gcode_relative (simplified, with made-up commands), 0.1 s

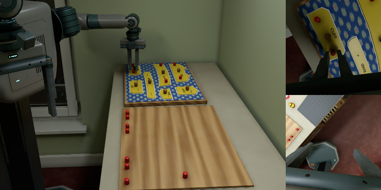R 433 -302 330, 0 0 -100, -38 -93 0, 128. L 80 719 55, 0 1 -100, 95 32 0, 24. Base. Camera 982 -707 677, -46 78 -42, 86 50 -2

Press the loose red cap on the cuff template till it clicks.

T2 G91 G1 X16.7 Y-3.4 Z4.1 A-0.1 B-0.1 C-1.0 S24.0
